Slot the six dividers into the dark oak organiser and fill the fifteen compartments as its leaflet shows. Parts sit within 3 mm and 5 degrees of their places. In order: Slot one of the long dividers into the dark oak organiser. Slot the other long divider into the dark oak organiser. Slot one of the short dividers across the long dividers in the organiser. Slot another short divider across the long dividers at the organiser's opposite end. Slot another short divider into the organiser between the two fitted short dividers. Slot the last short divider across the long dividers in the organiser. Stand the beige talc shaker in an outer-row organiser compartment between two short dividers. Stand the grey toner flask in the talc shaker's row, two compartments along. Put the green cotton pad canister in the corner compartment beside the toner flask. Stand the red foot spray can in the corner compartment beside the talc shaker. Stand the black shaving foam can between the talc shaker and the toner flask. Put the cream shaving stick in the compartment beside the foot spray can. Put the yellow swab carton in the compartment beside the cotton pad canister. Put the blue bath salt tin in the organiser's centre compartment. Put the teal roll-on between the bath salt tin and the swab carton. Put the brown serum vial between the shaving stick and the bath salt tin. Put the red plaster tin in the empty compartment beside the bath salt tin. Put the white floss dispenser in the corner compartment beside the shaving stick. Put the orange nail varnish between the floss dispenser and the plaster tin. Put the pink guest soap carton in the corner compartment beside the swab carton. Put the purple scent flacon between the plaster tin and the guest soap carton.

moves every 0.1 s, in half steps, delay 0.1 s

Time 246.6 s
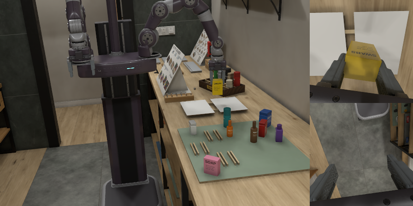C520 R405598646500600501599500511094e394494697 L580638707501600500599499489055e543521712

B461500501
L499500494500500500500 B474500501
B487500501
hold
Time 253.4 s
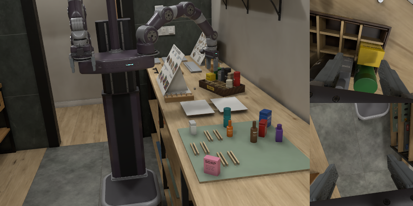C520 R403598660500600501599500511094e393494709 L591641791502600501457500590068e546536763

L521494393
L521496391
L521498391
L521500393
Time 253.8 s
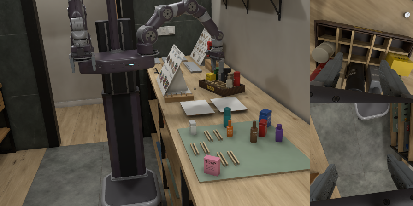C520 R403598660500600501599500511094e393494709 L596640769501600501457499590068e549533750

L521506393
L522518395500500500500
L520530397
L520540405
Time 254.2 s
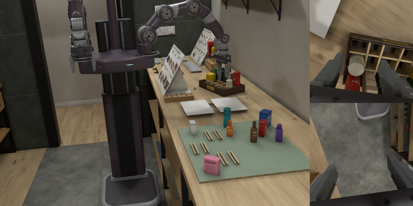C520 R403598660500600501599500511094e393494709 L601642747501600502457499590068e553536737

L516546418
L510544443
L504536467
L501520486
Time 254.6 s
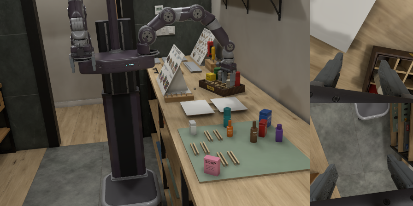C520 R403598660500600501599500511094e393494709 L604652732501600502457499590068e557544730

L499506496
hold
hold
hold
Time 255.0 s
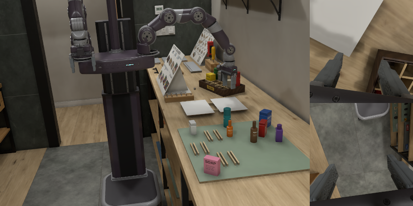C520 R403598660500600501599500511094e393494709 L604654731501600501457499590068e557544730

hold
hold
L498498502
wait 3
B504500500
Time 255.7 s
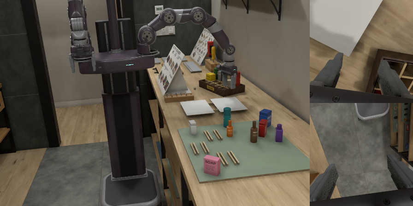C520 R403598660500600501599500511094e393494709 L604654731501600501457499590068e557544730

B515499501
B530498501
B544497502
B553497502
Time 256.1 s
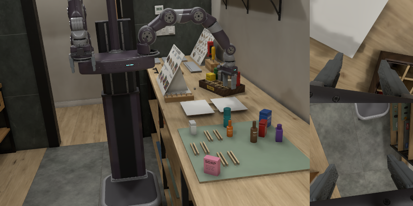C520 R404598653500600500599500511094e394494697 L605653724501600500456500590068e558544719

B556497503
B554497502
B545497502
B533498501
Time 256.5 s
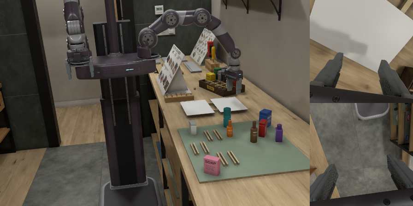C520 R406599627500600501599500512094e395494675 L606654700501600502456499590068e559544698

B517499501
hold
hold
hold
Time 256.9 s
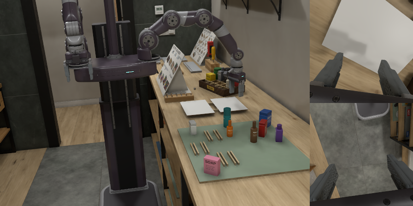C520 R406598622500600501599500512094e395493671 L606654695501600501456499590068e559544694

hold
hold
hold
hold
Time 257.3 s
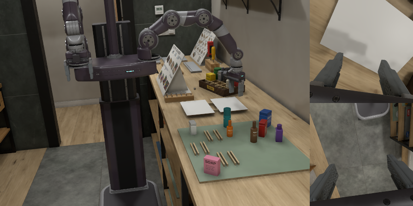C520 R406598621500600501599500512094e395494671 L606654695501600501456499590068e559544693

hold
L501478484500508498500
L507458458502518498500
L515456422503534493500
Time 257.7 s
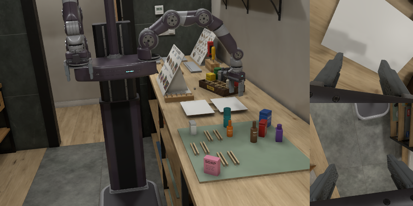C520 R407598622500600501599500512094e395494671 L607651692502600501459500591068e559541691

L523466393503548491500
L526474378500560490500
L528476374500568488500
L527478372498572486500
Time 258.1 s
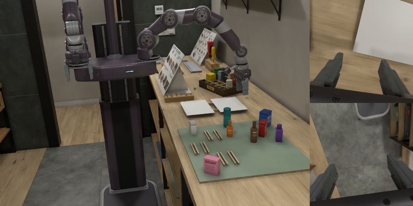C520 R406598622500600501599500512094e395494671 L612644670509600501496499600068e557540677

L525480372496572487500
L525478370494570487500
L523480372492568489500
L523486383492558491500
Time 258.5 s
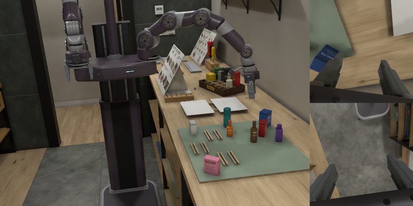C520 R406598622500600501599500512094e395494671 L618640642517598492546499589068e556544665

L519496397492546491500
L512510427493532493500
L505520459495518497500
L503516483
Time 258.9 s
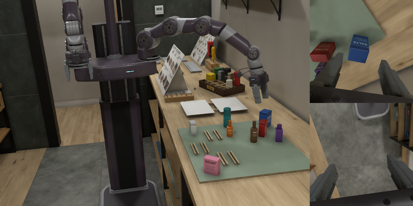C520 R407598621500600501599500512094e395494671 L622641623517597484571499571068e556554659

hold
hold
hold
hold
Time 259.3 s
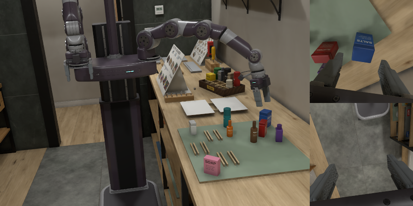C520 R406598622500600501599500512094e395494671 L622642622517597483572499570068e556555658

L499510504
L501526506
L503538504500498500500
L502540502
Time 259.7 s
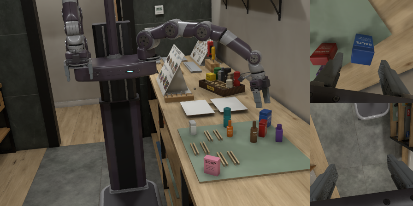C520 R406598621500600501599500512094e395494671 L623646622517597483571499570068e557560658

L498538502
L496532503
L498522502
L498516502
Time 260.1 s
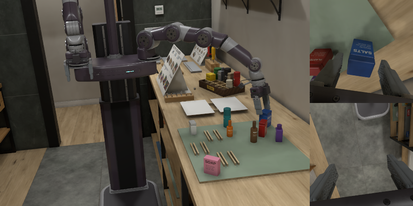C520 R406598621500600501599500512094e395494671 L623654622517597483571500571068e558566658

L498506502
hold
hold
hold
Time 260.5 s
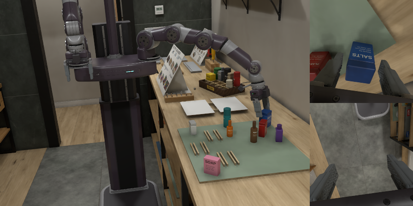C520 R406598621500600501599500512094e395494671 L623656622518597483571499571068e558567658

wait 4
L496496503500500498476
hold
hold
hold
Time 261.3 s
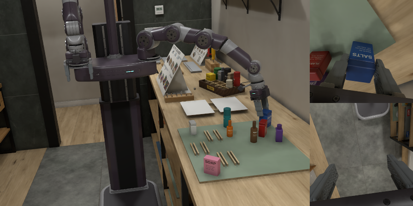C520 R406598621500600501599500512094e395494671 L623656622519597483571499571048e558566658

hold
L496498503498500500496
hold
hold
L498498500
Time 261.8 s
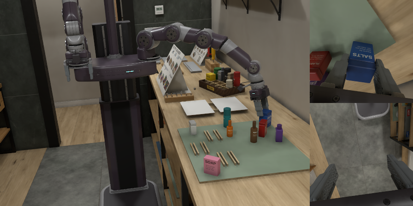C520 R406598622500600501599500512094e395494671 L623656622519597482571499570048e558566659

hold
hold
L495470509500498500504
L495440521500496500500
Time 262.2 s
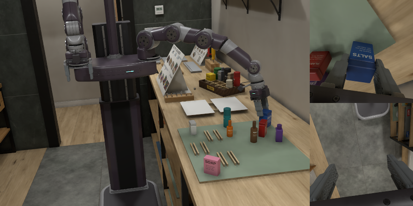C520 R406598622500600501599500512094e395494671 L623656623518597483571499571048e557564659

L493416544500492500500
L487414569500488502500
L485426582500486502500
L484444588500484500500
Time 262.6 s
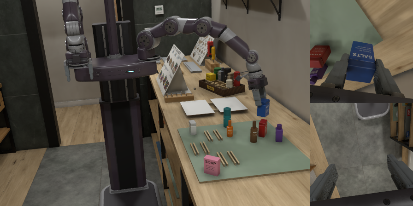C520 R406598621500600501599500512094e395494671 L621640633519597484566499575048e556545665

L484464598500480500500
L482478609500476502500
L481484615500474502500
L481484617502474500500
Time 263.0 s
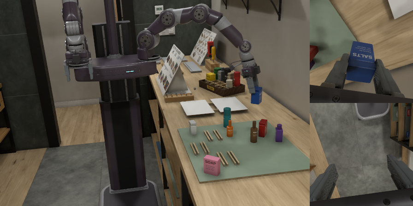C520 R407598621500600501599500512094e395494671 L618634654521597487553500585048e553533677

L481482617502472500500
L481482617500470500500
L481484615500470502500
L481486615500470502500
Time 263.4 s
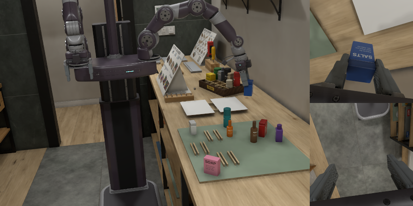C520 R406598622500600501599500512094e395494671 L614631678523597491535500594048e550527689

L481486617502470500500
L481484617502470500500
L479484617500470500500
L479484615500470500500
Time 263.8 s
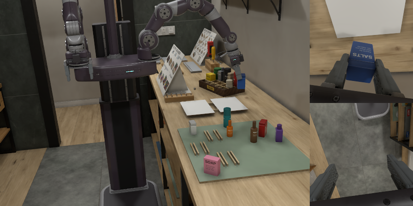C520 R406598622500600501599500512094e395494671 L610629702524597496514500599048e547524701

L479484615502470500500
L481482615502470500500
L481484617502470500500
L481486615502472500500
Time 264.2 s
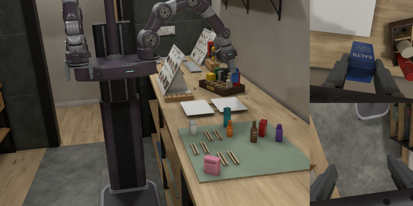C520 R406598622500600501599500512094e395494671 L606626727524597501493501600048e544522712

L479488615502472500500
L479490615500472500500
L480494613500474500500
L482496610502476500500
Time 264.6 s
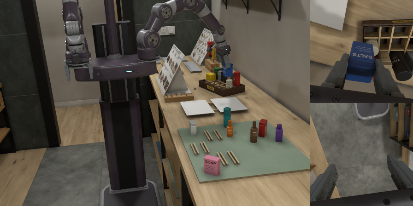C520 R406598622500600501599500512094e395494671 L602625751523597505473501596048e542525724

L483510594502482500500
L485526578502486500500
L486552563502488500500
L490570550504490497500
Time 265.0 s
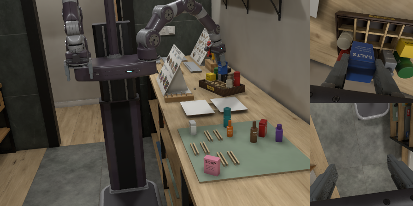C520 R406598622500600501599500512094e395494671 L598629770522597508461501592048e542533734

L493566534504494497500
L495548521502496500500
L495522509
L496504501
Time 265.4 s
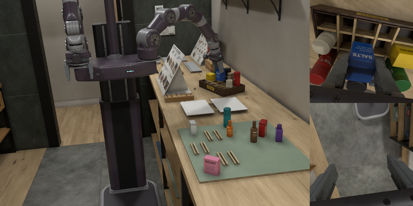C520 R407598622500600501599500512094e395494671 L597643777521597510457500590048e543542738

hold
hold
hold
hold
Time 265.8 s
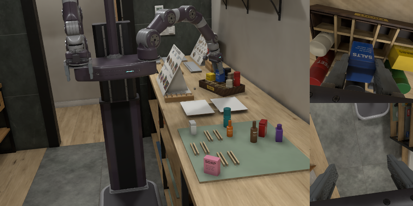C520 R406598622500600501599500512094e395494671 L597643777521597510457500590048e543542738

L500498498
L501498496
hold
hold
hold
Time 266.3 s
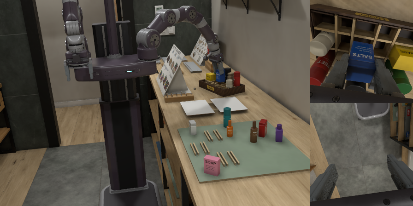C520 R406598622500600501599500512094e395494671 L598643776521597510457500590048e544542738

L495506497502500498500
L495516497
L496524499502500500500
L498528498
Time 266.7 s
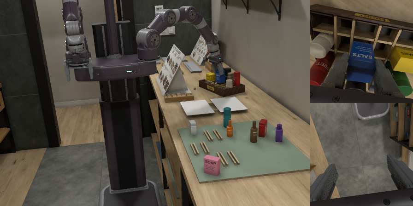C520 R406598622500600501599500512094e395494671 L597646776522597511457500590048e544544738

L498530498
L498530498
L498526498
L497522496
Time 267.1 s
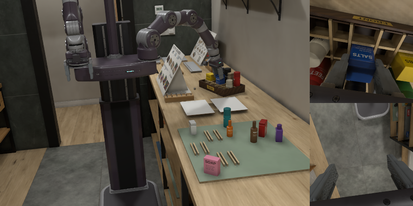C520 R406598622500600501599500512094e395494671 L597653776522597511457499590048e545550739

L498516498
L497512496
L498504498
hold
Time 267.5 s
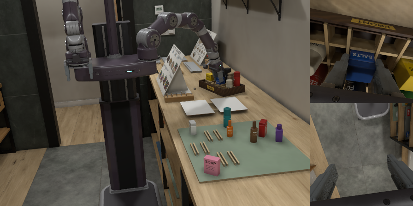C520 R406598622500600501599500512094e395494671 L597657776522597511457499590048e546552739

hold
L500500498500500500512
hold
hold
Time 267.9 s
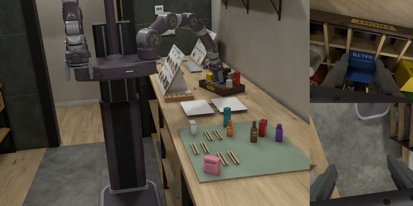C520 R406598622500600501599500512094e395494671 L597657776522597511457499590060e546553739

hold
hold
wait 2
L498470498
L499442494
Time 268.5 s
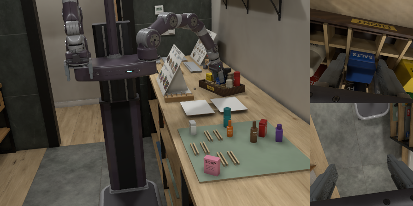C520 R406598622500600501599500512094e395494671 L597657776522597511457500590060e545551739

L501426480500502500500
L503428459500504502500
L507442432500508502500
L512460411498510502500
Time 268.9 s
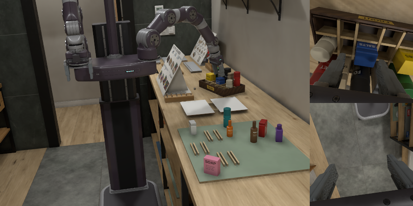C520 R406598622500600501599500512094e395494671 L598642771522597511459499591060e544538733

L512478399498514502500
L509488393498516502500
L504492390498516502500
L504492388498518502500
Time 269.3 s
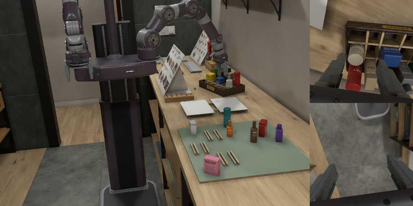C520 R407598622500600501599500512094e395494671 L601638750522597508468499595060e546531721

L502492388498518502500
L500494389499520504500
L496494389499520504500
L494494390498520502500
